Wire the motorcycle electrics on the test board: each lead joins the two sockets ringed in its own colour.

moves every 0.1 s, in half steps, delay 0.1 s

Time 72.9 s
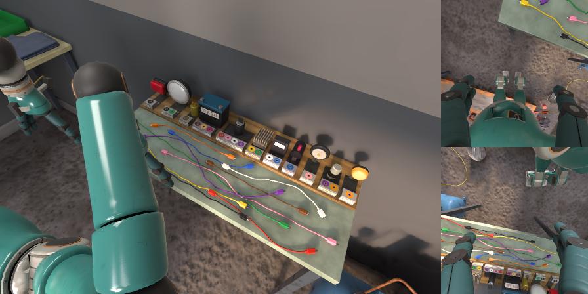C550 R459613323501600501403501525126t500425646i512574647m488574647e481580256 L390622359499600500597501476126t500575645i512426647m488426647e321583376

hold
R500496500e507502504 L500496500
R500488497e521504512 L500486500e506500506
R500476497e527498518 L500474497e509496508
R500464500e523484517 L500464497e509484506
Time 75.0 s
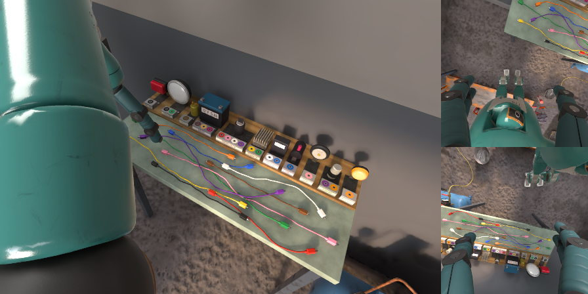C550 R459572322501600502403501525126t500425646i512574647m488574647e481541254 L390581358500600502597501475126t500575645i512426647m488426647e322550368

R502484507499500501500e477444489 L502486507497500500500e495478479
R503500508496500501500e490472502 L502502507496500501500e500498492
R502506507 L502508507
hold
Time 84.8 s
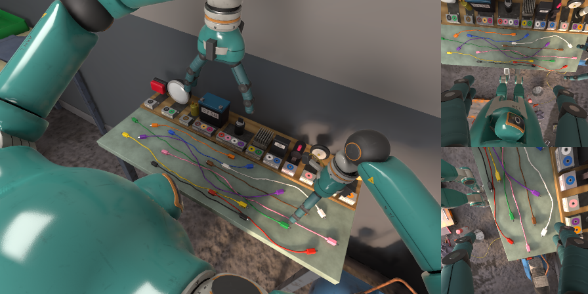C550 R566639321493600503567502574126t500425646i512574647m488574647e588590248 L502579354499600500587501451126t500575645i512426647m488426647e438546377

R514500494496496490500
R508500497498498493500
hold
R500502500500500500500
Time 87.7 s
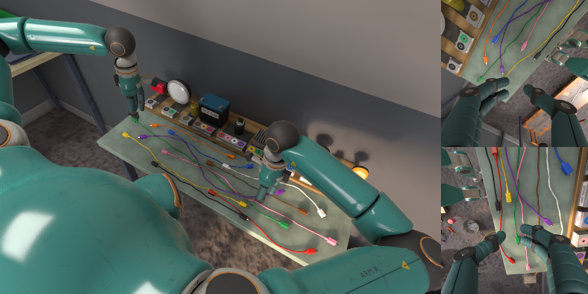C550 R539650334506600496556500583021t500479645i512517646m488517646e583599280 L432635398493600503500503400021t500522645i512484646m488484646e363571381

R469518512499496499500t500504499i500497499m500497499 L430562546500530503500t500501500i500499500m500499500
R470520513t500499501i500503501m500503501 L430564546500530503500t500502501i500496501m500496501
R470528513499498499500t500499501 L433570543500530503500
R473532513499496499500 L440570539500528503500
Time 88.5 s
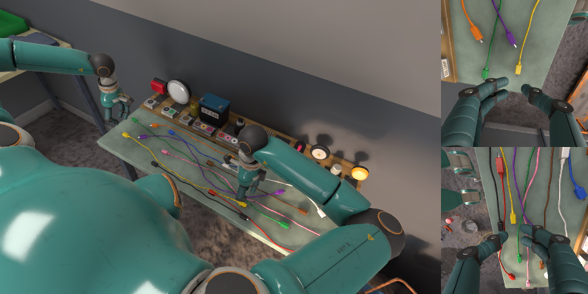C550 R528661338508599494552501585020t500481645i512518647m488518647e577607290 L408661414491599504459500409020t500520645i512482646m488482646e354577376

R500506500 L500506500
hold
R500500500
hold
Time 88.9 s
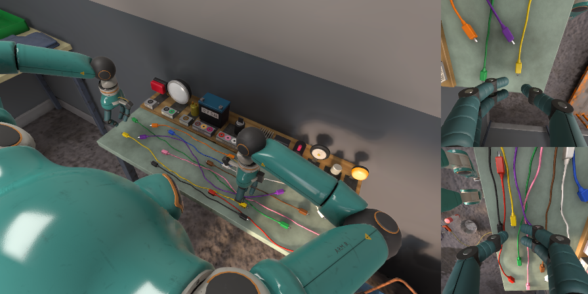C550 R528662338508599494551501586020t500481645i512518647m488518647e577607290 L407662414490599505456500410020t500520645i512482646m488482646e354577376

hold
R497516500 L504506496
R496534501 L508516491
R494550500 L513532487
R493556502501498499500 L517540483
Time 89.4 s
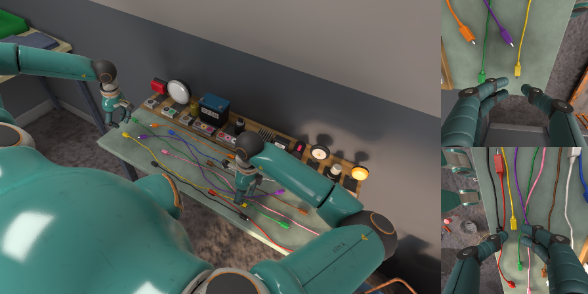C550 R527667338508599494552501586020t500481645i512518647m488518647e576609290 L409665413490599505456500410020t500520645i512482646m488482646e355578376

R494550500 L517540483499502499500
R497536500 L513532487
R500524500 L507528493
R500516500 L501528496
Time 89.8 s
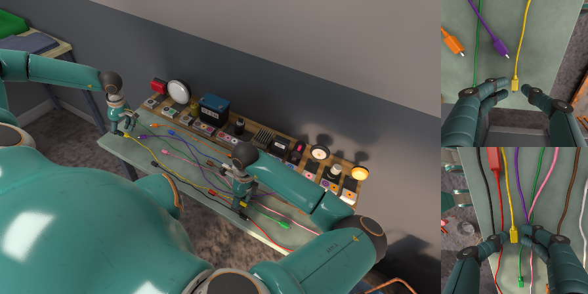C550 R526676339509599495551500586019t500481645i512517646m488518647e574614289 L412672410491599504455499411020t500520645i512482646m488482646e357582378

L501526499
Ri500503501 L501520501
Ri500504502
hold
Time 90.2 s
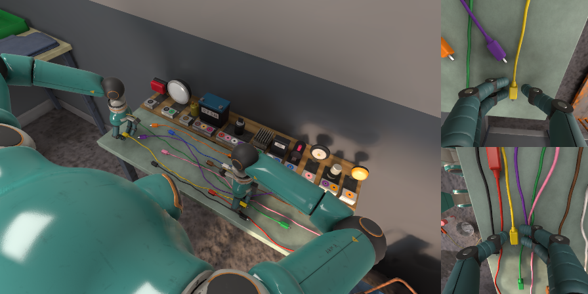C550 R526677339509599495550500586018t500481645i512515645m488518647e574614289 L412677410491599504455500411020t500520645i512483646m488482646e358585379

Ri500505502 Li500499501
hold
Rt500499501i500506502 Li500499501
hold
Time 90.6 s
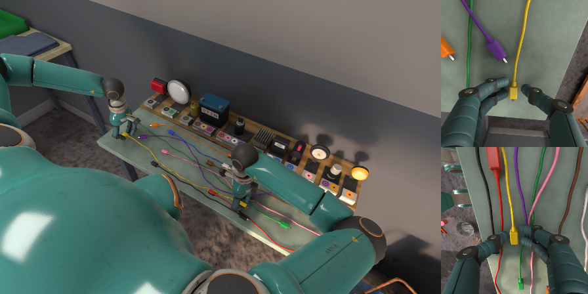C550 R526677339509599495550500586019t500481645i512516646m488518647e574615289 L412677410491599504455500411020t500520645i512483646m488482646e358585379

Rt500502501i500502502m500498500 L499502501t500497501i500501501m500502501
R500508500t500502499i500500501m500497499 Lt500498500i500501500m500502500
R500506500t500502500m500498500 L496504501t500494498i500505499m500505498
Rt500504499i500499500m500497499 L496504501t500493498i500506499m500506498
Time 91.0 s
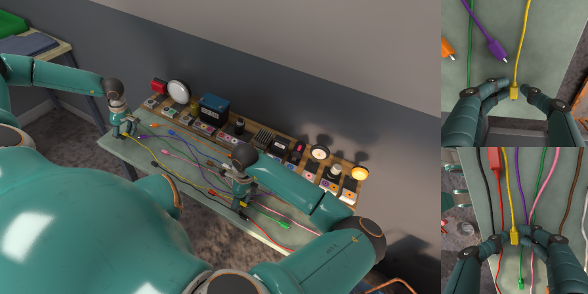C550 R526677338509599495550500586016t500482645i512515646m488516646e574615289 L412677410491600504455500411017t500518645i512483646m488484647e358585379

Rt500502501i500498501m500498501 Lt500491497i500508498m500507498
Rt500499500i500496500m500496500 Lm500506498
Rt500499500m500496500 Lm500507498
Rt500501500i500499500m500499500 Lt500493497i500505498
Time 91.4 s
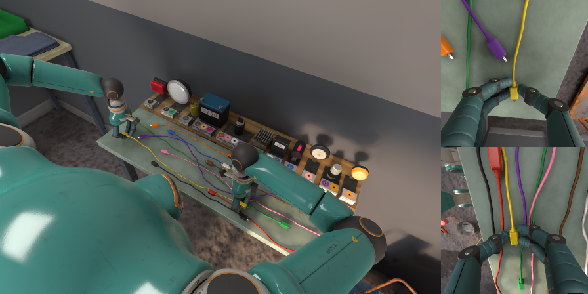C550 R526677338509599495551500586013t500483645i512512646m488513647e574615289 L411678410491599504455500411008t500513644i512488645m488487645e357585379

Rt500506499i500498499m500498499
Rt500510497i500496498m500495498 Li500505499
Rt500512496i500494497m500493497
Ri500494498
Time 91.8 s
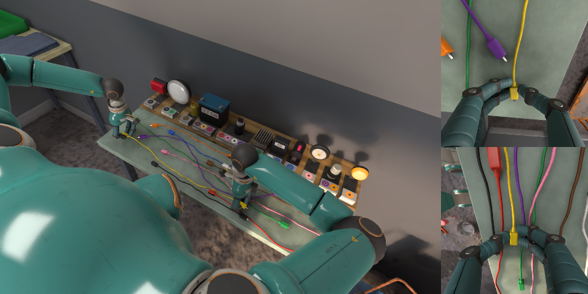C550 R526677338509599495551500586009t500485645i512510645m488512646e574615289 L411678410491599504455500411007t500513644i512489645m488487646e357585379

hold
hold
R500494500 L500494500
R499484501 L501484499
R496464504501502501500 L504464499501498499500
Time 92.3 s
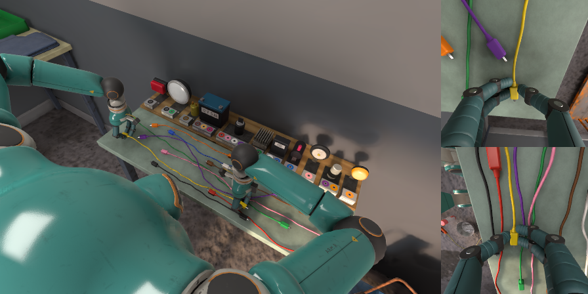C550 R526677338509599495551500586008t500486644i512510645m488512646e574615289 L411677410491599504455499411007t500513644i512489645m488487646e357585379

R494450503504506501500 L507448496504494496500t500496499i500503499m500505499e490466490
R493438502511512500500 L511436494507486490500
R496430504518520501500 L515430493507480484500
R507426510520526503500 L525426497508474480500
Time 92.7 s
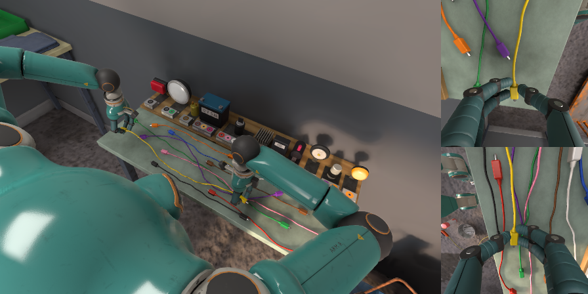C550 R525667339508600499555496584008t500486644i512510646m488512646e576610290 L413667409494600507460504409008t500513644i512489646m488487646e355579377

R520426520521528504500 L540426505510470479500
R534428536523528505500 L551428519508470477500
R549432550524528507500 L561430532508472477500
R557442559523528508500 L566442542505472477500
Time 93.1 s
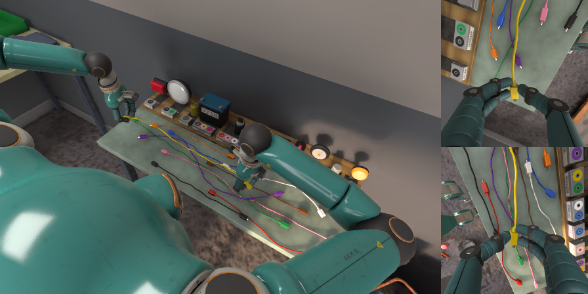C550 R529651344507599514570485569008t500486644i512510646m488512646e580603286 L421651411507599514481515403008t500513644i512489646m488487646e352573373

R559456563523528508500 L570454546505470477500
R559474563524528510500 L571472547504470476500
R560490564523528511500 L570486546504472476500
R560498564523526511500e501520484 L569496547504474473500e534516525
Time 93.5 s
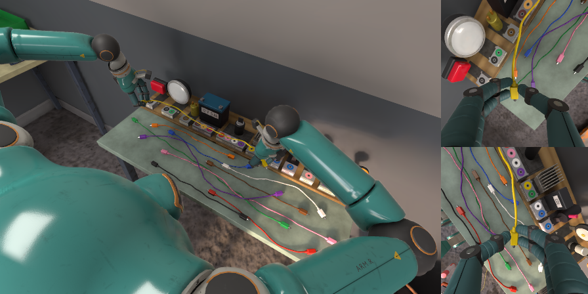C550 R541641358505595530584480550008t500486644i512510646m488512646e582599281 L436641420520596521506521402008t500513644i512489646m488487646e358574378

R560500561524526512500 L569500547504474473500e536516524
R559502560523526514500 L567500546501472473500
R555504559523526514500 L568502539500474472500t500493498i500505499m500507498
R537504550524524515500 L570502523500476472500t500495498i500504499m500505498
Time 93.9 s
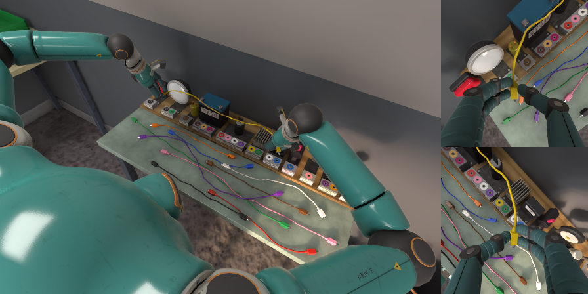C550 R554640372503590544594483529008t500486644i512510646m488512646e582603279 L452640431533590529530519406008t500513644i512489646m488487646e365578383

R516500544524522515500 L572502503501478473500t500494498m500506498
R488502536521516512500 L579500479503482477500
R465502533520510508500 L580502461504490479500
R450502532520504505500 L577502455507496479500
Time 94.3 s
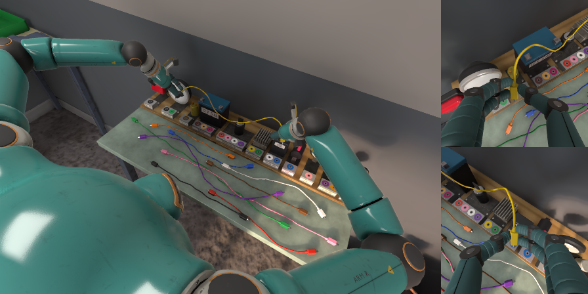C550 R558640382501581558599490511008t500486644i512510646m488512646e581608279 L468640432544582536548512413007t500513644i512489646m488487646e372583387

R440502533523500503500 L573504454510500479500
R441506532530498501500 L562504460515500476500
R449512526534498502500 L549508467517500471500
R462520516535498504500 L534516474518502470500
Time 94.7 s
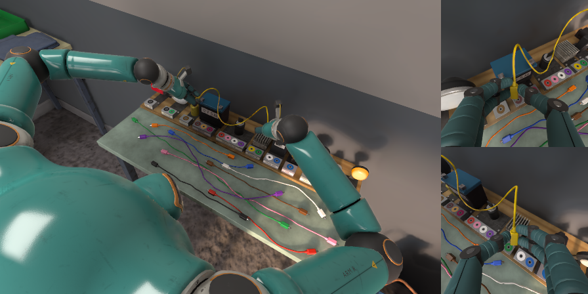C550 R546641390500570572599491509008t500486644i512510646m488512646e577616281 L484640423556571542551511415007t500513644i512489646m488487646e378591389

R476528507537500502500 L520526483518502470500
R489534500531500502500 L507532490515502473500
R494532497525498502500 L504532490512502479500e480580472
R499532496521498501500 L504530490512504481500e484620451
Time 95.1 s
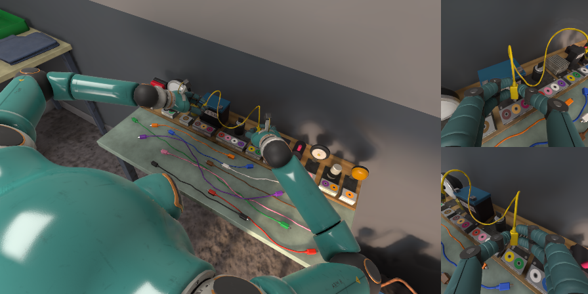C550 R540646392498549587599492507008t500486644i512510646m488512646e573629274 L489645419570552549552510415007t500513644i512489646m488487646e375605386

R496536496521498501500e460566461 L501534493512502481500e490670412
R494540494525498502500e423600453 L492540500512498479500i500505498m500507497e502696371
R497544492528500502500e399608449 L485544504515498476500t500492497i500506498m500508497e515670358
R501542490531502502500e406588453 L486542503517498474500t500491497i500507498e519622374
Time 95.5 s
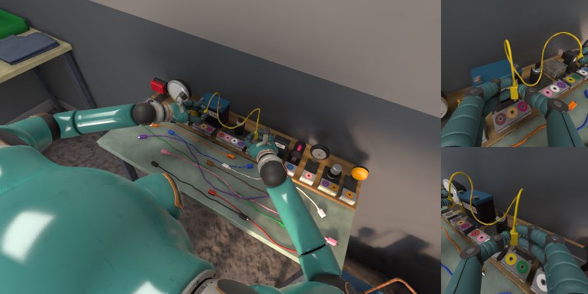C550 R539652392495534594599493508008t500486644i512510646m488512646e563644266 L490651418578536551552509415007t500513644i512489646m488487646e373637369

R503532494534500502500e426558464 L492530500518498473500m500508497e520580402
R500522497528500502500 L496522499514498477500t500493497i500506498e515546433
R500508497520500503500 L499510499510500484500i500505498m500507498e509524462
R499500499510500501500 L500502500506500491500t500494498e505510483
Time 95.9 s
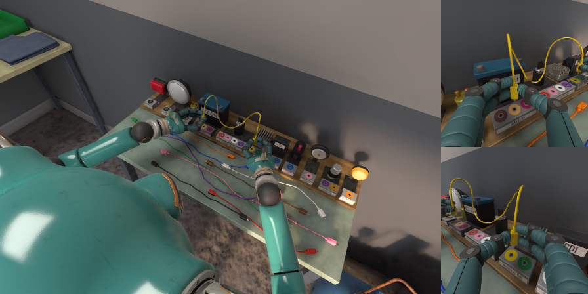C550 R539659390495512599600493506008t500486644i512510646m488512646e548658258 L488658418582516555554509416007t500513645i512490646m488487646e377656348

R500504500
L501500499
hold
hold
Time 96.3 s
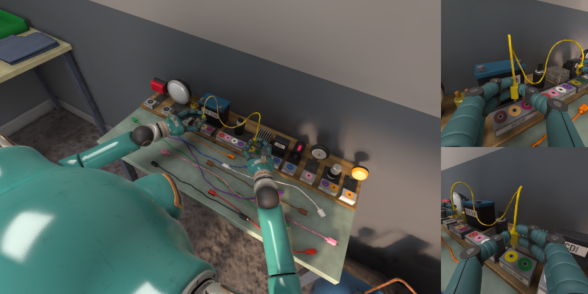C550 R539659390495508600600493506008t500486644i512510646m488512646e546658257 L488658418583511555554509417007t500513645i512490646m488487647e378657345

R497508500501500499500 L501510501501500499500
R494514500503500497500 L501522504503500497500
R494520500 L500526503
R497520500500500497500e483510500 L501524501500500497500
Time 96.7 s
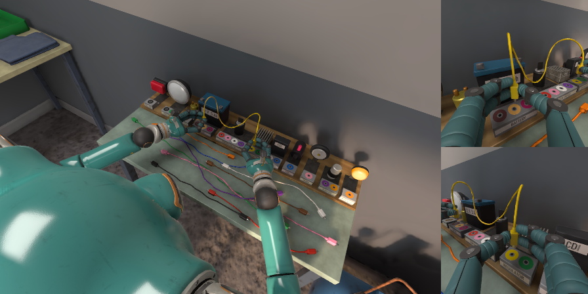C550 R538660390495507600600493506008t500486644i512510646m488512646e545659257 L488660418583510555554510417007t500513645i512490646m488488647e378658345

R499522499e484510499 L501524501500500497500e508508489
R499522499e490506499 L500524500e508508489
R500518500 L499518501
R500516500 L500516500
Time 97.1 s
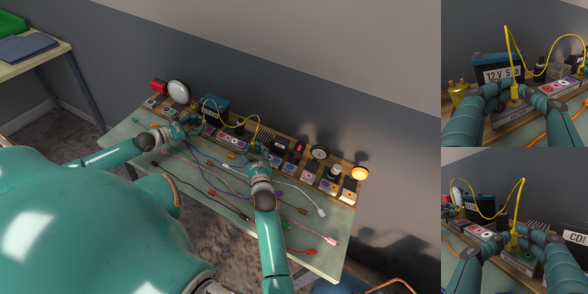C550 R538664390494506600599491506008t500486644i512510646m488512646e542661257 L488665418583508555555509417007t500513645i512490646m488488647e380659343

R501516501 Lt500492497i500506498m500508497
Lt500491496i500507497m500509497
Lt500490496
hold
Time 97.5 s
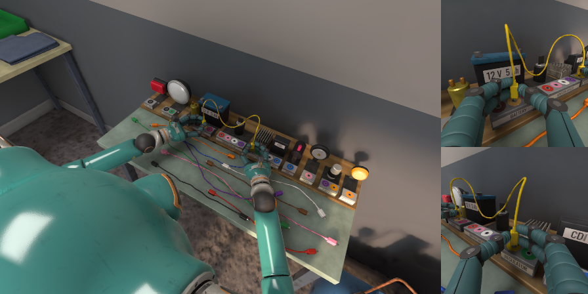C550 R538665390494505600599491506008t500487644i512511646m488512646e542661257 L488665418583507555555509417007t500513645i512490646m488487647e380659343

R501514501t500511496i500492497m500491497 L500516503t500488495i500509497m500511496
R501524501t500518491i500486494m500485494 L501526501497500506500t500481491i500515494m500517493
R500536500494502500500t500521489i500483492m500483492 L500536500496500507500t500480490i500516493m500519492
R500538500492502500500 L500540500e507508490
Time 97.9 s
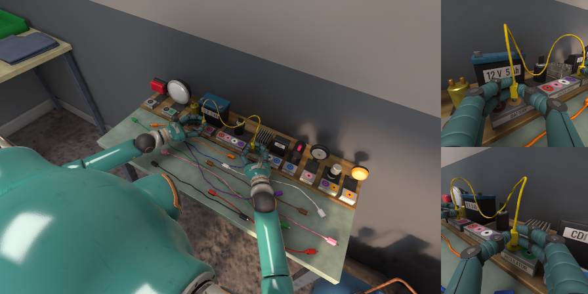C550 R538666390494505600599491506007t500487644i512511646m488512646e542661257 L488666418583507555555510417006t500512645i512489646m488487647e380659343

R501532501492500500500 L501534501494500506500m500519492
R503532503486500500500m500482492e490506502 L503530503492500511500t500482491m500518492
R501532504483500500500e486508503 L506524503490500513500
R501532501496500501500e494504497 L503526500496500501500
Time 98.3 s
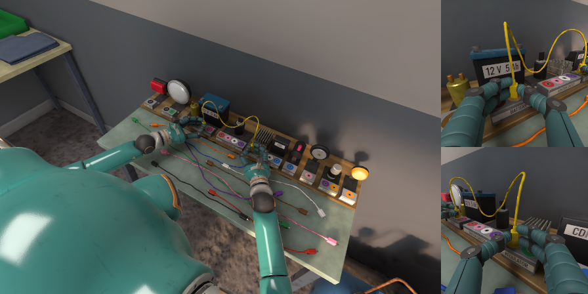C550 R537667390495507600599491506006t500488644i512510646m488512646e541661258 L488668418583510555554510417005t500511644i512489646m488487647e381660342

R503534497509500503500e506500494 L500528500504500490500
R503534500501500501500e500502497 L501528501501500499500
R503532500487500502500 L501526501493500510500e508508489
R503532500484500502500
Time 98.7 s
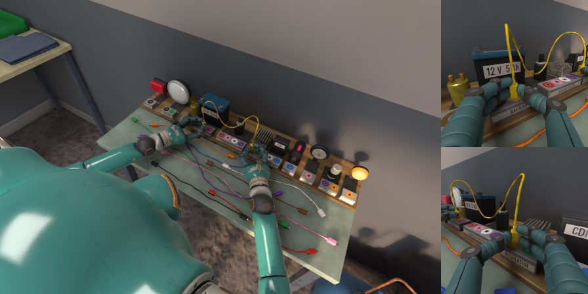C550 R537667390495502600599491505006t500488644i512511646m488512646e540662257 L488668418583505556555510417005t500511644i512489646m488487647e381660342

hold
L501526501
hold
R503530500t500519491i500484493m500483493 L501524501t500483492i500514494m500517493
R501520501t500517492i500486494m500485494 L501516501t500485492m500516493
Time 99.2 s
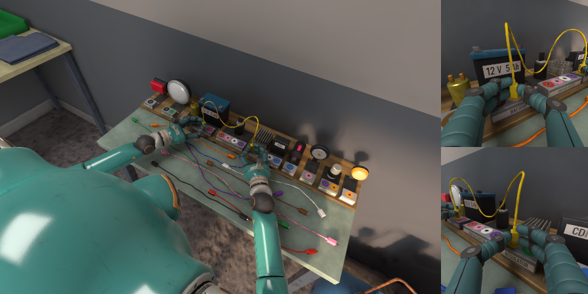C550 R537667390495505600599491505006t500488644i512510646m488512646e539662257 L488668418583508556555510417005t500511644i512489646m488487647e382661340

R500510500t500516492i500487494m500486494 L500508500t500485493i500513495m500515494
R500504500t500511495i500491496m500490496 L500504500t500490495i500509496m500511495
R500502500t500502499i500499499m500498499 L500502500t500499499i500501499m500503498
R499502496t500496501i500505501m500503500 L497500497t500505500i500495500m500498499
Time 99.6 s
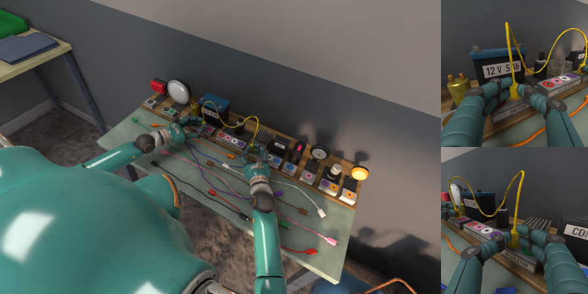C550 R537666390495508600599491506007t500488644i512511646m488512646e538663257 L488667418583510555555510417006t500512645i512489646m488487647e382662340

R500500489t500495501i500505501m500503500 L491500492t500505501i500494501m500497500
R500496469t500496502i500505501m500503500 L476494482t500505501m500498500
R499490452499500499500t500498501 L460490472499500501500t500502501
R495486442496498496500i500501500m500501500 L451486464497500506500i500499500
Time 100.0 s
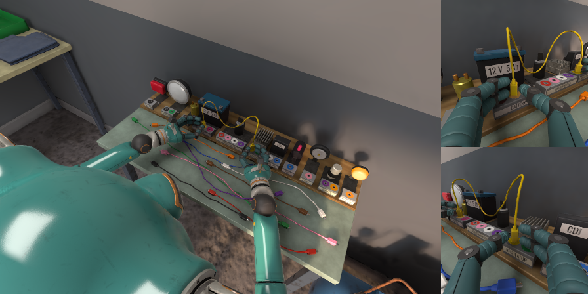C550 R537665384495509599599491506017t500483646i512516647m488516646e537664251 L483665415583511555554509417016t500517645i512484647m488484647e377662336

R491484441491498489500t500498500i500502500m500502500 L451484461496500510500t500502500i500498500m500498500
R489482442486498480500 L453480460493500516500
R488480446480496475500 L453476462490502521500
R491480449476494471500 L451476467490502524500
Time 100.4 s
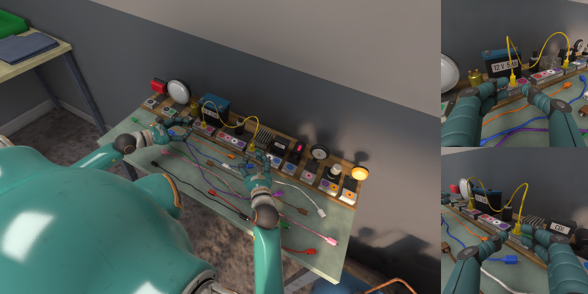C550 R536661373495517598598481508020t500481646i512518647m488518646e535664243 L474661407581520555554511416019t500519646i512482647m488483647e371661329

R495482453474492469500 L451480470490502527500
R502486460476492471500 L456484477490502527500
R508490469476492471500 L462488488489502526500
R514496480476490471500 L466496498489502526500
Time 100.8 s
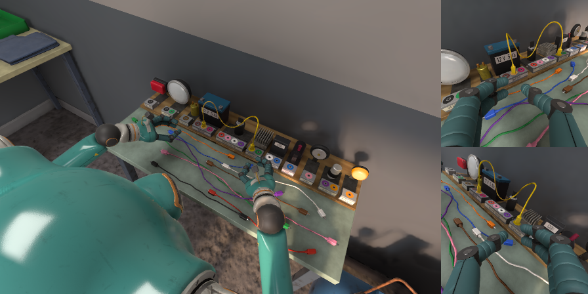C550 R536657363497535593591461518020t500481646i512518647m488518646e540661238 L464657401576539552550516415020t500519646i512482647m488482647e363658328

R517498488476488471500 L470498505489502526500
R520500491476486473500 L473500507489502526500
R520500491474486475500 L473500507489504526500
R520500491474484475500 L473500507489504526500
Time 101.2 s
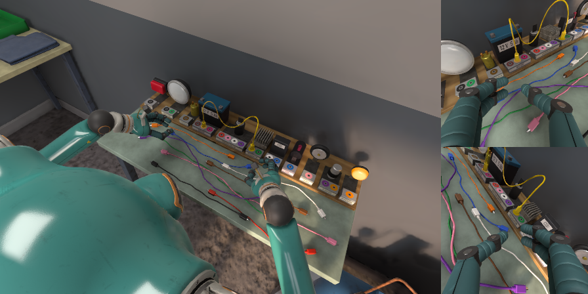C550 R540656360499554584576446536021t500481646i512518647m488518646e556652243 L456656402567559546544518412020t500519646i512482647m488482647e358650340

R520500491474484475500 L473500507489504526500
R521500490474482475500 L473502507489504526500
R521500490474482475500e544456529 L473500507488504524500
R520500491474480478500e537458531 L473500507488504524500
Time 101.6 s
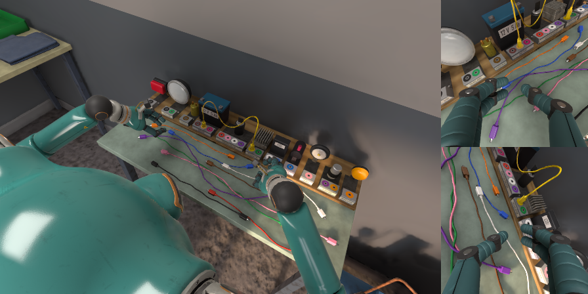C550 R544656358500567574562442553021t500481646i512518647m488518646e566644247 L451656403557572540539519410020t500519646i512482647m488482647e356644348

R518500493474480478500 L473500507489504526500
R520498491476480479500 L473500507489504526500
R520500491474478481500 L473500507488504524500
R520500491473478482500 L473500507488504524500e509474534
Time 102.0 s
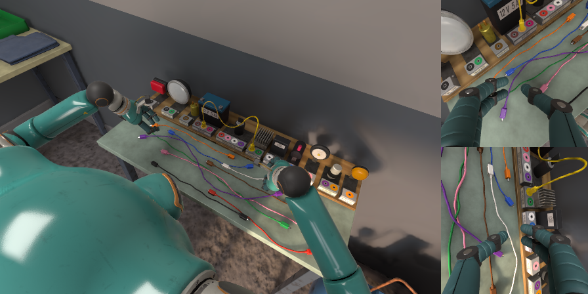C550 R548657355503580560543445572021t500481646i512518647m488518646e573634254 L444656405543584532533518407020t500519646i512482647m488482647e356636358

R520498491474476483500 L475500506488506524500
R520500491474476483500 L473502507488506524500
R520498491473476485500 L473500507488506524500
R520500491473474485500 L473500507488506524500
